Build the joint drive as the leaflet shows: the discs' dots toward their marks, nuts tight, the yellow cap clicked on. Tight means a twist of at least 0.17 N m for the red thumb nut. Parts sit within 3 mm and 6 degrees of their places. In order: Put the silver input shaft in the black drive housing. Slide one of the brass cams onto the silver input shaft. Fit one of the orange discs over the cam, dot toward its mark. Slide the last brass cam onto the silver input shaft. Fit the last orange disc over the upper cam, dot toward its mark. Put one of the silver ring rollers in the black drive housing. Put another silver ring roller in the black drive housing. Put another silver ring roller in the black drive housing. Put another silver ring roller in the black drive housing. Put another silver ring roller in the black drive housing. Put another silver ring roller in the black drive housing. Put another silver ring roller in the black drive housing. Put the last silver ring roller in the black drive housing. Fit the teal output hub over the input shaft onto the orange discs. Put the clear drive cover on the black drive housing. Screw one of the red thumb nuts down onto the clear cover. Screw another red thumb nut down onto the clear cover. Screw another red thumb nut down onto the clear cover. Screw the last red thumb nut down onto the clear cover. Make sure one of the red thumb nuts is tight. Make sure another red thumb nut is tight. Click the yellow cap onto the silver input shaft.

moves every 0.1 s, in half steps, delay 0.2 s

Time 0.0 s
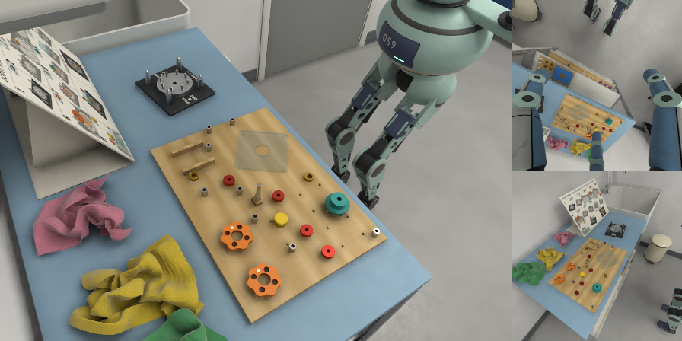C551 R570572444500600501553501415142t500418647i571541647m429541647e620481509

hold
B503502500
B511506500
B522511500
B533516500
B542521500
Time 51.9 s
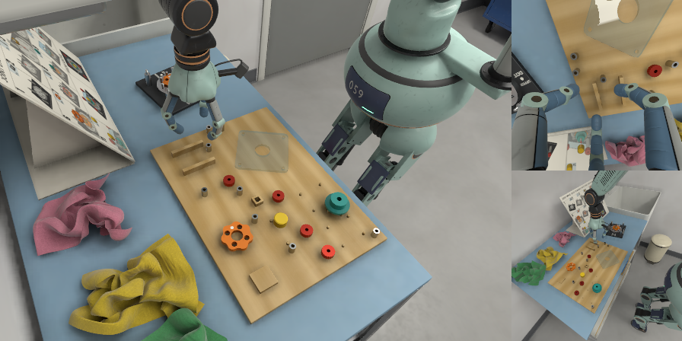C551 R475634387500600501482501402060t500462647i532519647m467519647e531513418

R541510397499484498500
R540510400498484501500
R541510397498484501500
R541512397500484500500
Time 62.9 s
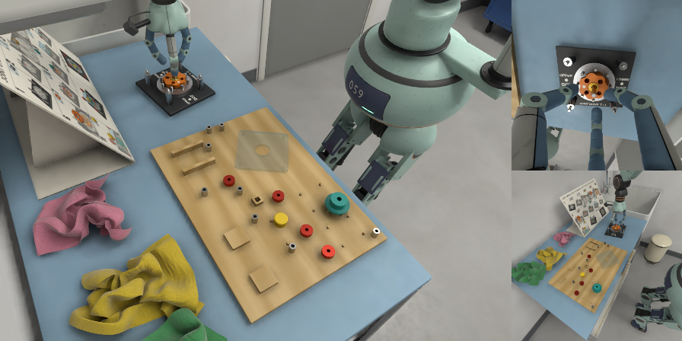C551 R454632442500600500472499596037t500464647i518511647m481511647e521515444

R563512422500530500500t500509500
R566520420500532500500t500508497i489494495m512493495
R565522421499532498500t500504500i500500499m501500500
R565522421499530498500t500508497i490494495m510494495
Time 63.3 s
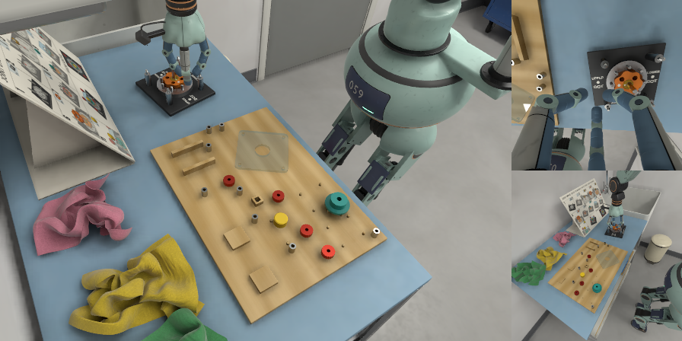C551 R466632427500600501492499600025t500477647i516509647m483510647e528509438

R564520424500530500500t500516493i484490489m517490489
R554522435500526500500t500500501i505503502m495502502
R542526451499520498500
R522526473499512498500
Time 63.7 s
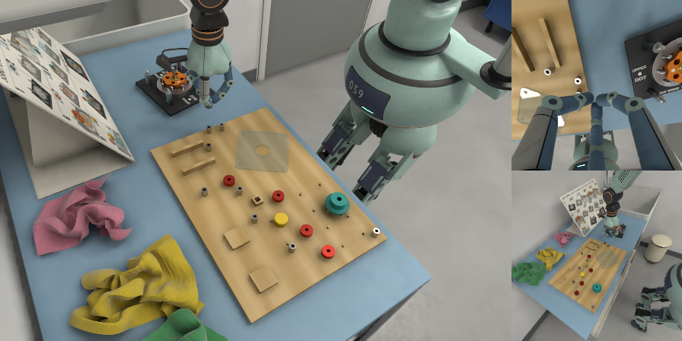C551 R480636410499600501515499599000t500489642i506502641m494502641e532507429

R508522489m495504502
R501512497i502501501
hold
hold
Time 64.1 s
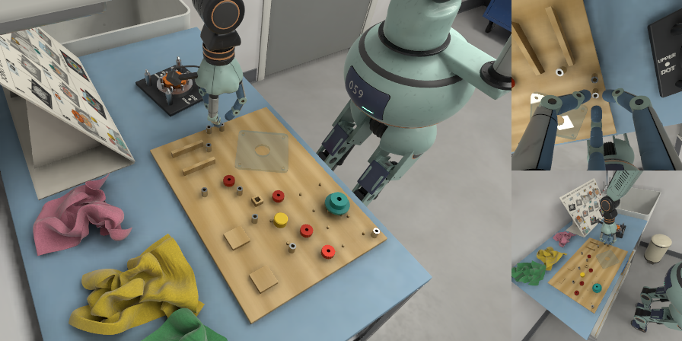C551 R484641405500600501522499597021t500481647i516509646m484509647e532509425

R502512499
R504522498
R504522500
R502516499
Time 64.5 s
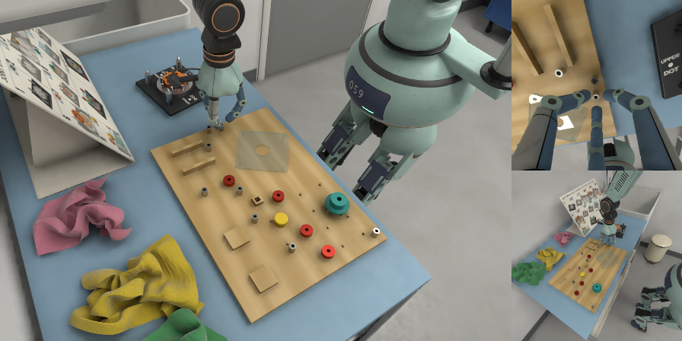C551 R484643405500600501522499598022t500481647i517510647m484509647e532509424

R500510500
hold
hold
hold
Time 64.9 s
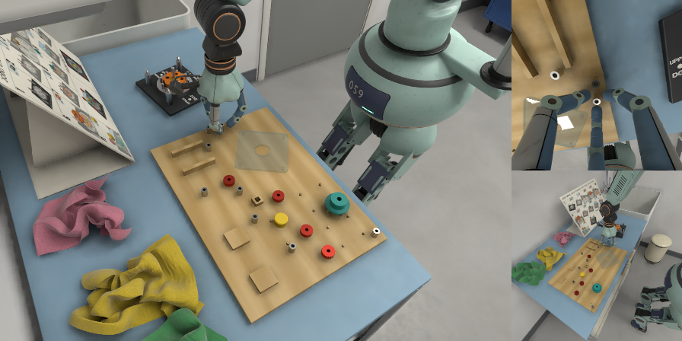C551 R485646404500600501522499598022t500481647i517510647m484509647e530511423

Rt500505500i495497500m504497500
hold
Rt500505500i495497500m504497500
Rt500505500i495497500m505498500
Rt500503499i495497498m505498498
Rt500503500i498499500m503499500
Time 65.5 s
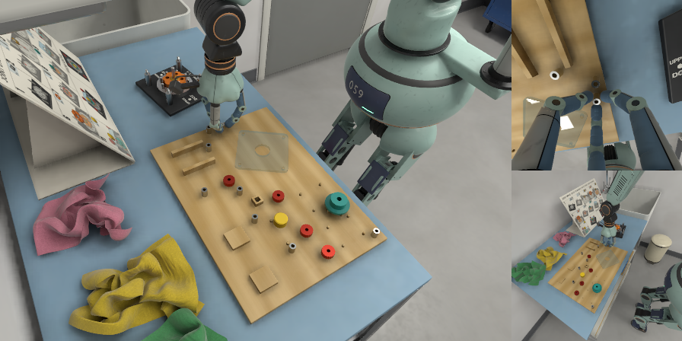C551 R485646404500600501522499598013t500486647i513507647m487507647e530511423

Rt500503498i495497497m504497497
Rt500504498m504497497
hold
Rm504497498
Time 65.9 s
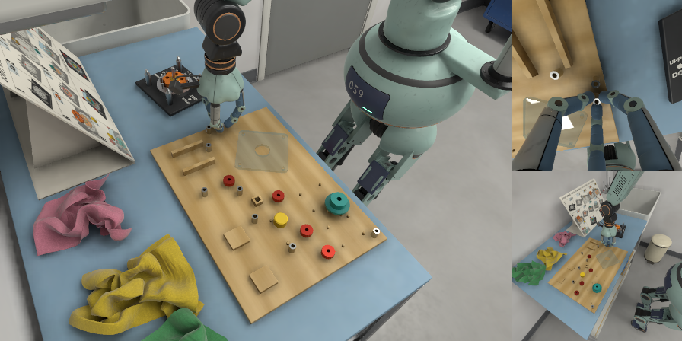C551 R485646404500600501522499598009t500488647i511506647m489507647e530511423

hold
hold
R500484500
R499466503
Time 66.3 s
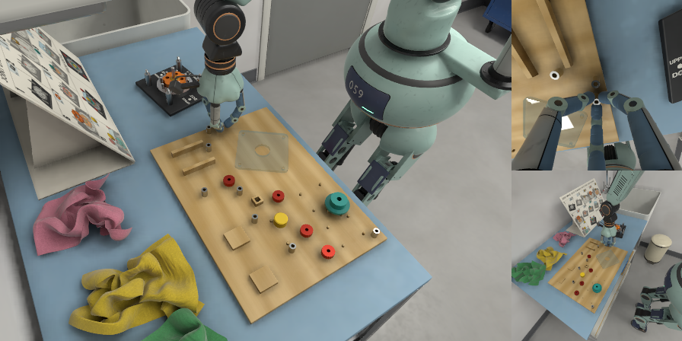C551 R485646404500600501522499598008t500488646i510506646m489506646e530511423

R486454516
R470450534
R452460555
R440472570
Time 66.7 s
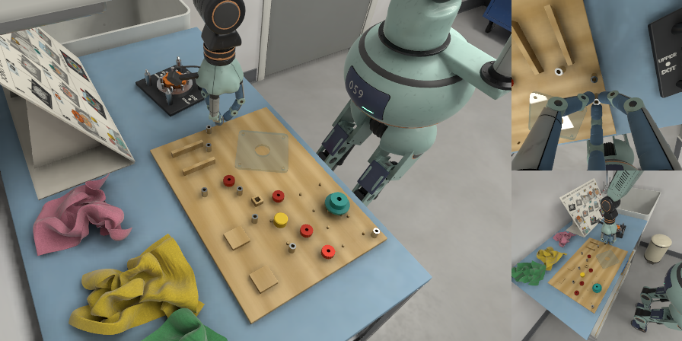C551 R484640406500600501522499598008t500488646i510506646m489506646e533508426

R433478578
R431480579
R434480576
R432478576
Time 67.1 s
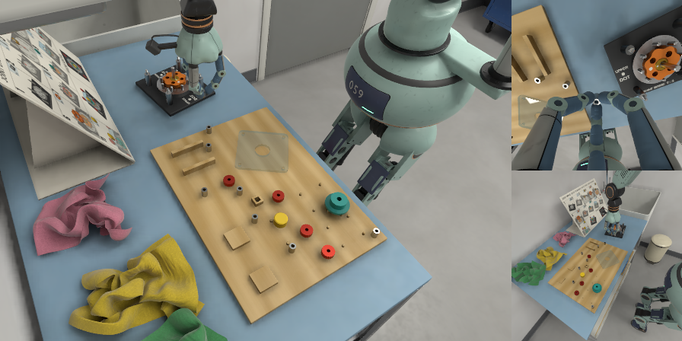C551 R471633420500600500522499598008t500488646i510506646m489506646e530507434

R433478578
R435482575501498502500
R445502563
R458522549
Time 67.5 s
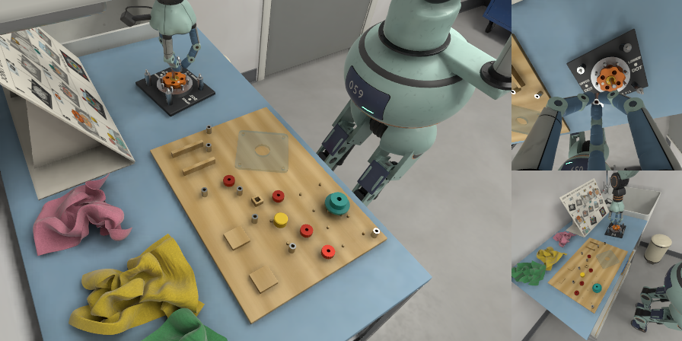C551 R457628437501600500522499598008t500488646i510506646m489506646e524511442

R476538528
R491546509
R500540500
R501528497
